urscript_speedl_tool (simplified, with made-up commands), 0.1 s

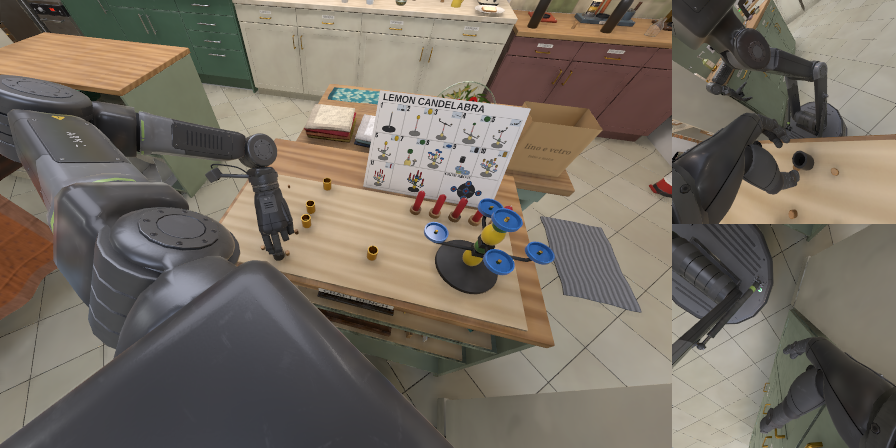R 248 719 -245, -47 48 -74, 42 86 30, 96, tips 15 -12 123, 24 105 124, 6 106 125, -10 40 66, -21 39 60. L -158 536 348, 1 100 0, -28 1 96, 44, tips 15 -18 125, 24 -76 125, 6 -76 126, -10 -40 66, -22 -39 60. Base. Head 44 53. Camera 1454, 0 80 60, 100 0 0

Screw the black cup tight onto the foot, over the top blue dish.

right: speedl(in_tool([0.000, 0.000, 0.000, 0.00, 0.00, 0.00]), a=5)
right: rq_move(0)
right: set_thumb([0.000, 0.000, 0.000])
right: set_index([0.000, 0.000, 0.000])
right: set_middle([0.000, 0.000, 0.000])
right: set_ring([0.000, 0.000, 0.000])
right: set_little([0.000, 0.000, 0.000])
left: speedl(in_tool([-0.002, 0.002, 0.015, 0.00, 0.00, 0.00]), a=5)
left: rq_move(138)
left: set_thumb([0.000, 0.000, 0.000])
left: set_index([0.000, 0.000, 0.000])
left: set_middle([0.000, 0.000, 0.000])
left: set_ring([0.000, 0.000, 0.000])
left: set_little([0.000, 0.000, 0.000])
set_base([0.000, 0.000, 0.00])
set_head([0.00, 0.00])
